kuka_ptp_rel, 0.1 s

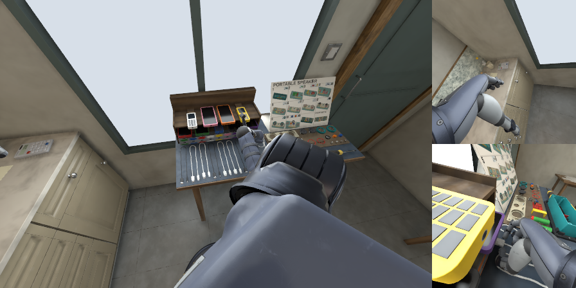R joints -2 16 43 85 -28 -72 106, 297 -698 12, 32 -35 -88, -69 -72 4, 11, tips 18 29 107, 21 65 109, 6 45 63, -10 43 57, -22 42 52. L joints 84 15 -50 88 46 -108 51, 608 60 454, 0 0 -100, -100 0 0, 96, tips 15 12 123, 21 -106 124, 4 -106 125, -13 -107 122, -28 -104 102. Torso joints 843. Base. Head -53 50. Camera 97 -61 690, 39 -51 -76, -79 -61 0

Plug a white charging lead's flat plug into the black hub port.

R: PTP_REL {A1 0.14, A2 0.05, A3 -0.04, A4 -0.03, A5 0.16, A6 -0.79, A7 -0.69}
R: GRIP(10.3)
R: SET_middle({middle_x 0.0, middle_y -0.8, middle_z 2.4})
R: SET_ring({ring_x 0.0, ring_y -1.1, ring_z 2.2})
R: SET_little({little_x 0.1, little_y -0.3, little_z 1.6})
L: PTP_REL {A1 0.00, A2 0.01, A3 0.00, A4 -0.09, A5 0.00, A6 0.06, A7 -0.06}
